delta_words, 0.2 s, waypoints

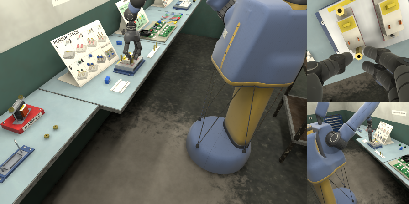R -119 651 1270, 1 100 0, 70 -1 71, 17, tips 0 -21 177, 15 19 178, -15 19 178. Base. Camera 1579, 2 63 77, 100 -3 0

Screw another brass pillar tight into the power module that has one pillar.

R right 3 up 1 away 3 ccw 27 close 1t500500500i500500500m500500500 B500500500
